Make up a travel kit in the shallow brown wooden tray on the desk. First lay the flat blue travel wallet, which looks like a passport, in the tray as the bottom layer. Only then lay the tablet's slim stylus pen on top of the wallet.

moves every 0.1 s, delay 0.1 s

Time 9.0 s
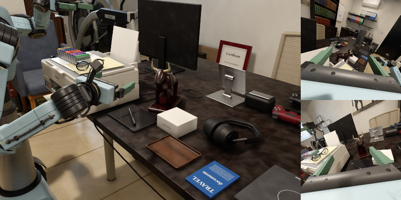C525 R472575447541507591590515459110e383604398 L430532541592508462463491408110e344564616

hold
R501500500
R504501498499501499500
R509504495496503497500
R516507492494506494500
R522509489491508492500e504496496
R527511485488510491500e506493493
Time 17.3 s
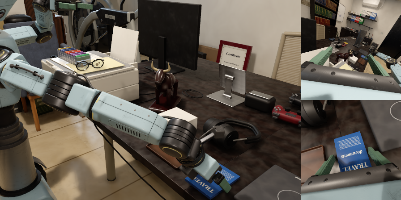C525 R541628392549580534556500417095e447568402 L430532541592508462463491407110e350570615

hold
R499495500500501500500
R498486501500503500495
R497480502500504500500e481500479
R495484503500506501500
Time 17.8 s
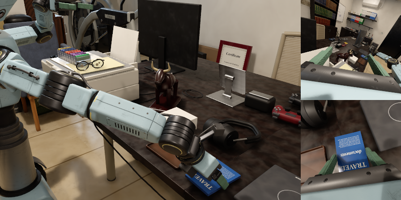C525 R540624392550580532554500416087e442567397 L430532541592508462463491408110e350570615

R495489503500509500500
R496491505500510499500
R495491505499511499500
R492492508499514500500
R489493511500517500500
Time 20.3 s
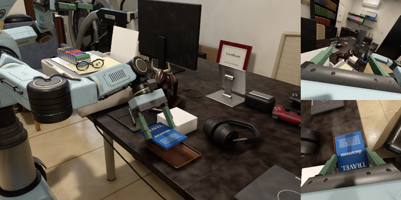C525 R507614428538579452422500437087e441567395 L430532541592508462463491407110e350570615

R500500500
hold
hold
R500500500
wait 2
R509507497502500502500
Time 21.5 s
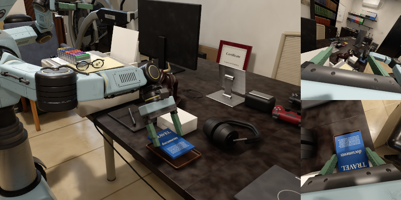C525 R515622425532585458422499438087e443563398 L430532541592508462463491407110e350570615

R502510500501500500500
R500508499
R500504499
R500501500
hold
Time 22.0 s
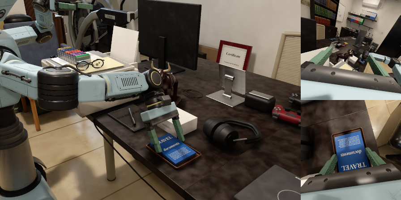C525 R515626425532585459422500438087e444563398 L430532541592508462463491408110e350570615

hold
R500500500500500500510
hold
hold
hold
R499493501
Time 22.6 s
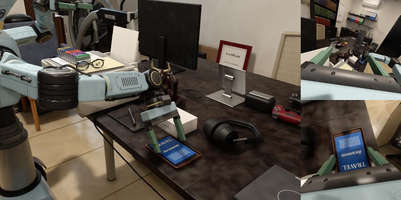C525 R515626425532585459422500438097e444563399 L430532541592508462463491408110e350570615

R499481502500501500500
R494472507501503501500e500498500
R487468516502506501500e503494504
R479472526503508502500
R473480535503509502500
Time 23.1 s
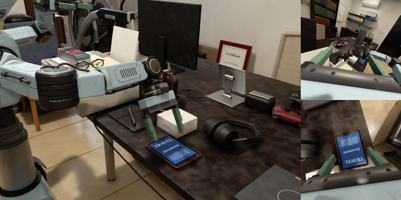C525 R511613430529586459418500443097e444560400 L430532541592508462463491407110e350570615

R470488540503509502500
R469493542503509502500
R468497543504509503500
R467499543504509502500
R468501543504509502500e509476526
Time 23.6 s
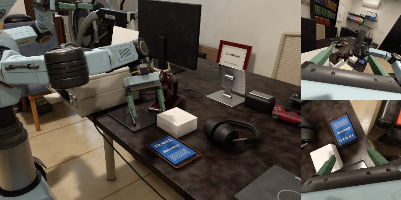C525 R496608450519589460410500456097e449552408 L430532541592508462463491407110e350570615

R468502543505510502500e508473529
R470502539504509502500e507479527 L500500500
R474503534504507502500e507488525
R479504529503506501500
R482503525503505501500
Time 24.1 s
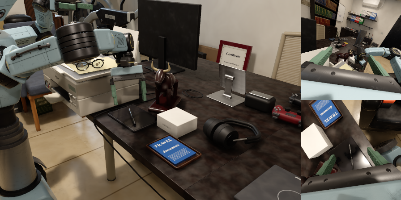C525 R478608473510593463404500473097e453540424 L430532541592508462463491407110e350570615

R487502518e501489515
R494501509e499490510
Re498493504
hold
hold
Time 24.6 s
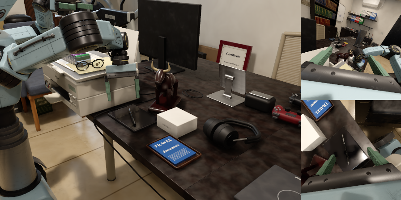C525 R474609479508593465403499476097e453536429 L430532541592508462463491407110e350570615

hold
R507511497500501500460
R514522494500501500460
R516528494500501500460
R514526495500501499460
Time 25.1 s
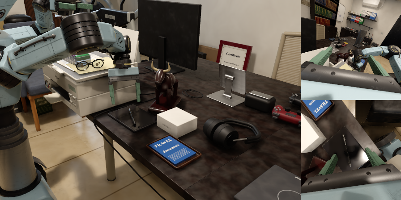C525 R478615477508593465403499477072e455539430 L430532541592508462463491407110e350570615

R509521497500500499470
R504516498
R502513499e501500504
R501510500e501498506
Re500498503
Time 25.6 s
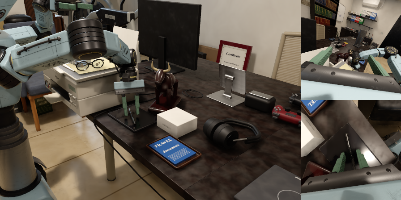C525 R481625476508593465403500477035e456541432 L430532541592508462463491407110e350570615

hold
hold
hold
R500500500500500500466
hold
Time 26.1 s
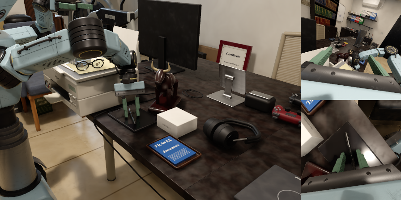C525 R481626476508593465403500477035e456540433 L430532541592508462463491407110e350570615

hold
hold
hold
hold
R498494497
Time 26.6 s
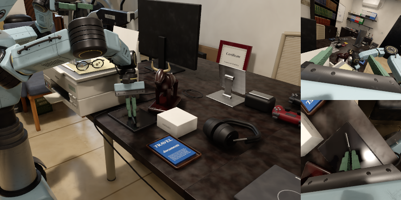C525 R481626476508593465403500477008e456540433 L430532541592508462463491408110e350570615

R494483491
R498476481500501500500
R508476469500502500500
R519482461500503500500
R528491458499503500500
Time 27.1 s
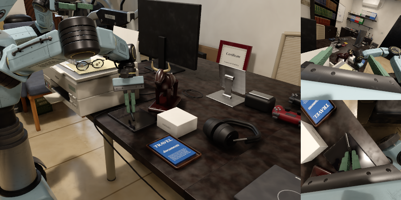C525 R482616466508594466402500479009e451540418 L430532541592508462463491408110e350570615

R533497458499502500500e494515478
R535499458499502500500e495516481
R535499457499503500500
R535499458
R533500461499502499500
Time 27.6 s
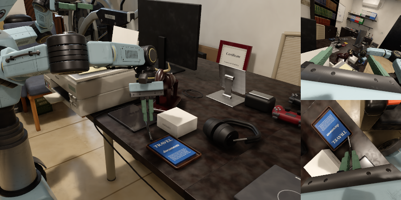C525 R501615443505593465401499484000e448547409 L430532541592508462463491408110e350570615

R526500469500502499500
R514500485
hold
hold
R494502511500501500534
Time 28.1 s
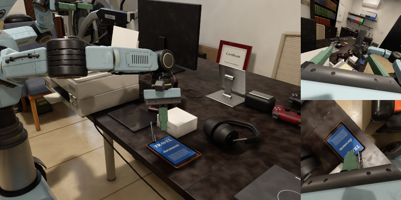C525 R509615433505594465401500486000e448548409 L430532541592508462463491407110e350570615

R487504522500503500500
R485504526500504500500
R486504524500503500500
R488504522500503500500
R489503519500503500500
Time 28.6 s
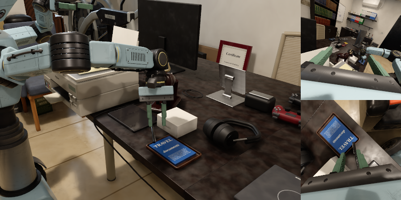C525 R504616442503593464400500490034e450545413 L430532541592508462463491407110e350570615

R493501512
hold
hold
R500501500
hold
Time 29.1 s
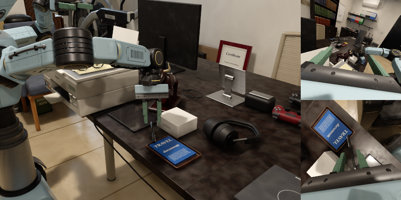C525 R500617448502593464400500493034e451544415 L430532541592508462463491407110e350570615

R500500500
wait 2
R501510499
R501520498500501499500
R500520498
R500514500
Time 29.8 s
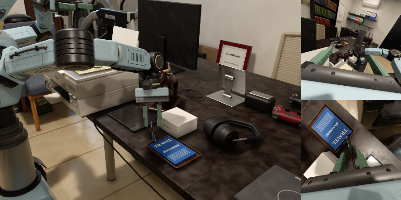C525 R501622447503593464400500494034e452545416 L430532541592508462463491407110e350570615

R500511500
R501509500
hold
R500501500
hold
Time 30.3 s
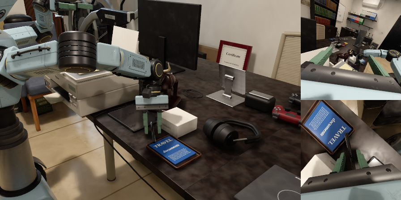C525 R501627447503593464400501494034e453546417 L430532541592508462463491407110e350570615

hold
R500500500500500500466
Re500503498
hold
hold
hold
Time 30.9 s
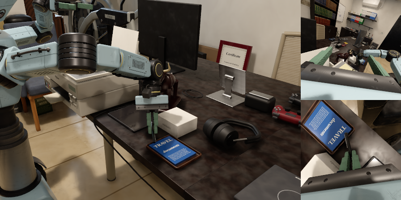C525 R501627447503593464400501494009e453547416 L430532541592508462463491408110e350570615

hold
R500498500
R500488500
R501476499
R504468493500501500500
R508467486
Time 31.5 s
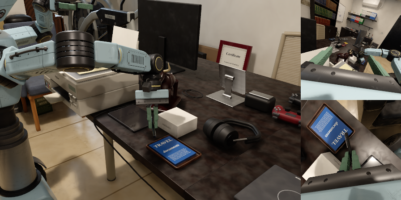C525 R501620447503593464400501494009e451546415 L430532541592508462463491408110e350570615

R516477475500502501500
R522491467
R522501467500501500500e500508495
R519506472e501510496
R516508477499501499500
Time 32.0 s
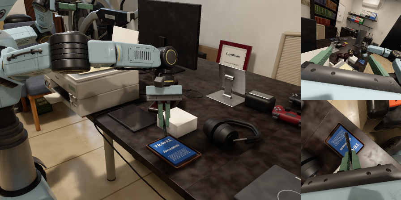C525 R512613431501594465400500496009e450547411 L430532541592508462463491407110e350570615

R514507481
R508504489
R503502496
hold
hold
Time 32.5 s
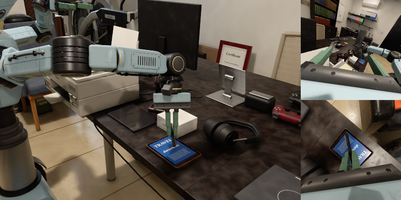C525 R516615425501593464400501497009e450548412 L430532541592508462463491407110e350570615

hold
R500511495
R501521491
R501522491
R501516496
R500512499
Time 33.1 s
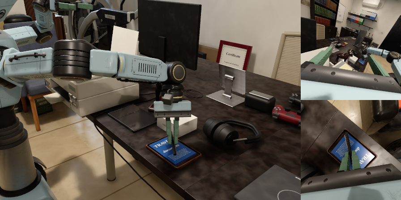C525 R516623422501593464400500497009e451551412 L430532541592508462463491407110e350570615

R500510500
hold
hold
R500500500500500501540
R500499500500500501540
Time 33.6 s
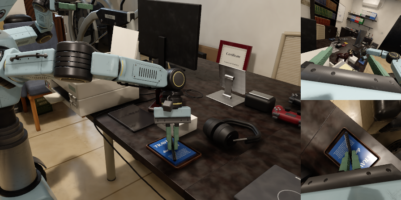C525 R516626422501593464400501497009e451552412 L430532541592508462463491407110e350570615

R500497500500500500540
R500493500500500499540
R500485501500500500540
R500476504500500500540
R500468510500500500536
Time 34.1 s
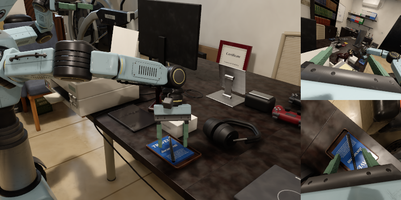C525 R516623422501593464400500497075e451550412 L430532541592508462463491408110e350570615

R499465515e500489505
R499468519
R499473520
R500476521
R500480519
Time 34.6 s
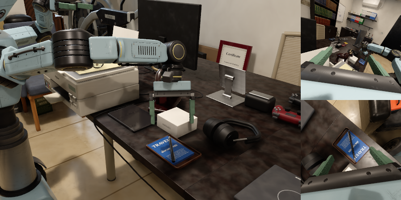C525 R516604432501593464400500497110e451542417 L430532541592508462463491407110e350570615

R500489512
hold
R500500500
hold
hold
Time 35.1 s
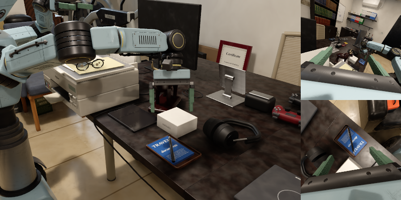C525 R516600436501593464400500497110e451540419 L430532541592508462463491408110e350570615

hold
hold
hold
hold
hold
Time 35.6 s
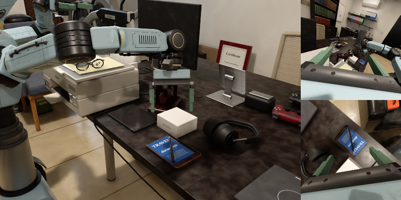C525 R516600436501593464400500497110e451540419 L430532541592508462463491407110e350570615

done
